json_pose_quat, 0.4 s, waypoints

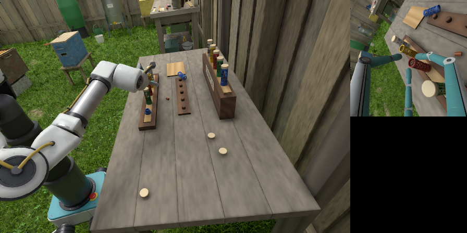R 523 145 905, 19 85 -49, -1 -50 -87, 38, tips 0 -25 200, 22 13 200, -22 13 200. Base. Camera 517 -665 1316, 11 77 -63, 96 -24 -12
{"arm": {"position": [0.523, 0.145, 0.905], "rotation": [0.496, -0.863, 0.053, -0.079], "gripper": 0.038, "thumb": [0.000, -0.025, 0.200], "index": [0.022, 0.013, 0.200], "middle": [-0.022, 0.013, 0.200]}, "base": [0.000, 0.000, 0.000]}

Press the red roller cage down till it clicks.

{"arm": {"position": [0.523, 0.142, 0.919], "rotation": [0.274, -0.947, -0.136, -0.099], "gripper": 0.023, "thumb": [0.000, -0.017, 0.200], "index": [0.015, 0.009, 0.200], "middle": [-0.014, 0.008, 0.200]}}
